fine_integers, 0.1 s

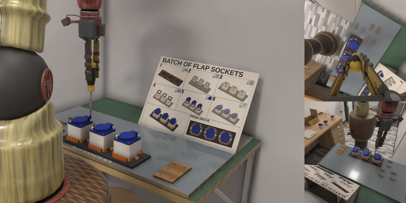R 557 331 257, 0 0 -100, 88 48 0, 31. Camera -309 -507 559, 79 53 -31, 57 -82 5
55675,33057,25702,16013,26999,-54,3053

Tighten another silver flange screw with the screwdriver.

55733,33130,25712,8810,30131,-63,2159
